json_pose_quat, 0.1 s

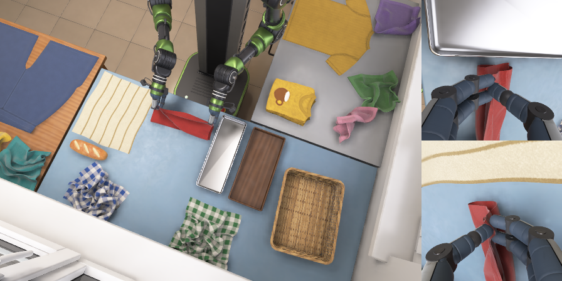R 449 -107 64, 40 0 -92, -92 0 -40, 0, tips 0 -7 142, 12 6 144, -12 6 144. L 429 156 75, 40 0 -92, 92 2 40, 0, tips 0 4 143, 12 -6 145, -12 -5 145. Base. Camera 784 273 1268, -22 -7 -97, -36 93 1
{"right": {"position": [0.449, -0.107, 0.064], "rotation": [0.144, -0.691, 0.693, -0.146], "gripper": 0.000, "thumb": [0.000, -0.007, 0.142], "index": [0.012, 0.006, 0.144], "middle": [-0.012, 0.006, 0.144]}, "left": {"position": [0.429, 0.156, 0.075], "rotation": [0.146, 0.685, 0.699, 0.142], "gripper": 0.000, "thumb": [0.000, 0.004, 0.143], "index": [0.012, -0.006, 0.145], "middle": [-0.012, -0.005, 0.145]}, "base": [0.000, 0.000, 0.000]}

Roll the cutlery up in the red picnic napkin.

{"right": {"position": [0.433, -0.107, 0.052], "rotation": [0.168, -0.686, 0.687, -0.170], "thumb": [0.000, 0.002, 0.139], "index": [0.012, -0.001, 0.141], "middle": [-0.012, 0.000, 0.142]}, "left": {"position": [0.413, 0.155, 0.058], "rotation": [0.169, 0.688, 0.686, 0.165], "thumb": [0.000, -0.006, 0.138], "index": [0.012, 0.003, 0.141], "middle": [-0.012, 0.004, 0.141]}}
